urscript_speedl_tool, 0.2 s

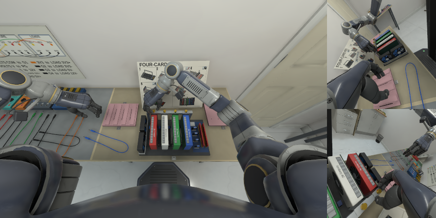R -50 497 311, 0 100 -1, -90 0 -44, 24, tips 15 27 125, 24 67 126, 7 66 126, -10 40 66, -21 39 60. L -332 438 247, 0 100 0, -98 0 -18, 39, tips 15 -20 124, 23 -73 125, 7 -74 125, -10 -40 66, -21 -39 59. Base. Head 0 57. Camera 646, 0 84 54, 100 0 0

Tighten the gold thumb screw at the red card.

speedl(in_tool([0.000, 0.000, 0.000, 0.00, 0.00, 0.00]), a=5) # right
rq_move(191) # right
set_thumb([0.000, 0.000, 0.000]) # right
set_index([0.000, 0.000, 0.000]) # right
set_middle([0.000, 0.000, 0.000]) # right
set_ring([0.000, 0.000, 0.000]) # right
set_little([0.000, 0.000, 0.000]) # right
speedl(in_tool([0.000, 0.000, 0.000, 0.00, 0.00, 0.00]), a=5) # left
rq_move(152) # left
set_thumb([0.000, 0.000, 0.000]) # left
set_index([0.000, 0.000, 0.000]) # left
set_middle([0.000, 0.000, 0.000]) # left
set_ring([0.000, 0.000, 0.000]) # left
set_little([0.000, 0.000, 0.000]) # left
set_base([0.000, 0.000, 0.00])
set_head([0.00, 0.00])
